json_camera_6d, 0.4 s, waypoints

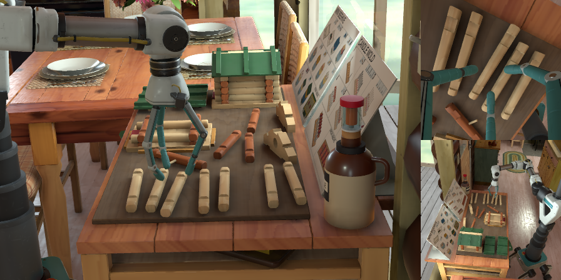R -78 60 1421, 4 93 36, -99 -1 14, 52, tips 0 -32 199, 28 17 199, -28 16 199. Base. Camera 620, -4 -94 -35
{"arm": {"position": [-0.078, 0.060, 1.421], "rotation": [-0.137, 0.361, -0.922, -0.990, -0.012, 0.143], "gripper": 0.052, "thumb": [0.000, -0.032, 0.199], "index": [0.028, 0.017, 0.199], "middle": [-0.028, 0.016, 0.199]}, "base": [0.000, 0.000, 0.000]}

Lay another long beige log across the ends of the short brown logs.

{"arm": {"position": [-0.078, 0.067, 1.415], "rotation": [-0.139, 0.358, -0.923, -0.989, -0.010, 0.145], "gripper": 0.052, "thumb": [0.000, -0.032, 0.199], "index": [0.028, 0.017, 0.199], "middle": [-0.029, 0.016, 0.199]}, "base": [0.000, 0.000, 0.000]}
